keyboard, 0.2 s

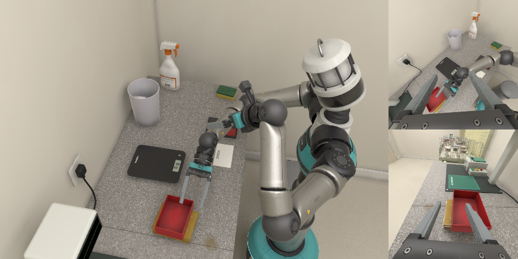R -3 1032 621, -26 46 -85, -96 -1 28, 61. L 87 725 721, -47 68 56, 81 9 58, 80. Camera 1152, 0 73 69, 100 -1 0

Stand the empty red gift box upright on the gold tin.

R> d6 r24 w19 z19
